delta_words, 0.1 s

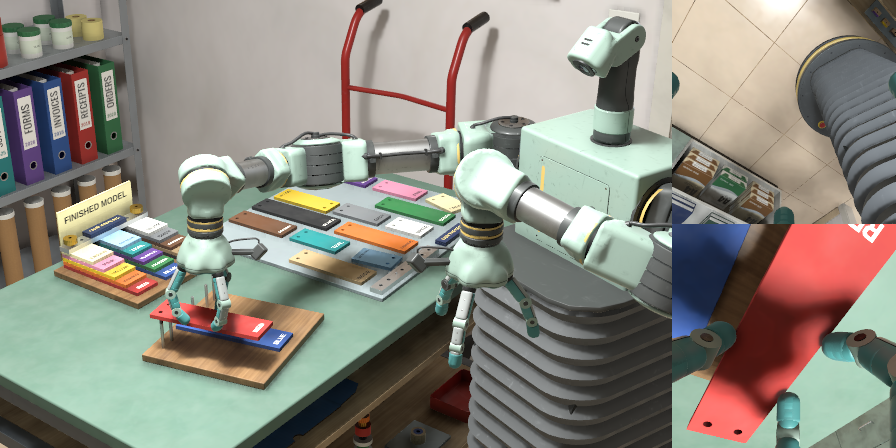R -231 900 1542, -4 100 -9, -39 -10 -92, 61, tips 0 -45 146, 29 21 146, -29 21 146. L 194 790 1301, 0 100 0, -53 0 85, 142, tips 0 82 147, 71 -41 147, -71 -41 147. Base. Camera 1840, -1 43 90, 100 1 0

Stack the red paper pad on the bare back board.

R down 3 tipaway 0 close 15t500507499i501497500m500496499 L right 0 tipaway 0 B500500500
